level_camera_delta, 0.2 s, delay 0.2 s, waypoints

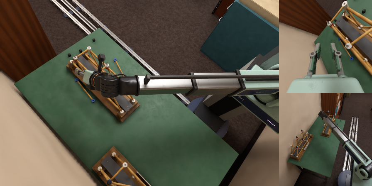R -172 752 398, -61 59 54, 76 62 19, 30. Base. Camera 1012, 12 92 38, 99 -12 0

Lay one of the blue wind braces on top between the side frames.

R500538484536479479500 B500499500
